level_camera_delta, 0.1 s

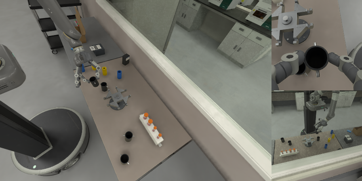R -223 623 553, 41 75 -52, -89 20 -41, 39, tips 0 -33 176, 30 96 176, 0 30 178, -30 96 176. Camera 788, 9 79 60, 99 -11 0

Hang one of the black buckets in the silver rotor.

R528493457503502493485t500513496i500498500m500480494r500498500
